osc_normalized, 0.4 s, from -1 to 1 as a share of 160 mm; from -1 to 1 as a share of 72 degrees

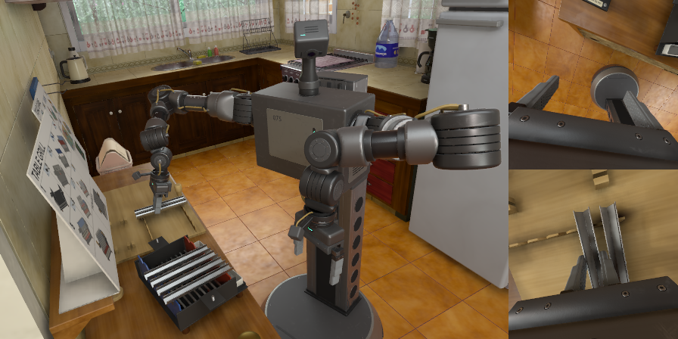R 404 -471 52, 27 -10 -96, -35 -94 0, 23. L 422 279 204, 5 -4 -100, -23 -97 3, 110. Base. Camera 954 646 785, -62 -64 -45, -68 73 -8

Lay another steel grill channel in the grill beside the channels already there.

[0.148, 0.284, 0.300, -0.006, -0.020, 0.026, 1.00, 0.000, 0.000, 0.000, 0.000, 0.000, 0.000, -1.00, 0.000, 0.000, 0.000]
